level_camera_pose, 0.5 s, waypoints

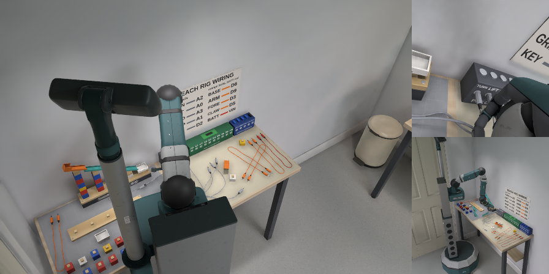R -158 1388 1110, -13 99 1, 2 0 100, 0, tips 17 39 107, 19 51 108, 7 45 63. Base. Camera 1449, 1 71 70, 100 -1 0
R460847527487599501502500600000t500500500i500500500m500500500 B500500500

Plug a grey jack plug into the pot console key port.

R461846528502600504482496598000t501509494i502492494m500499501
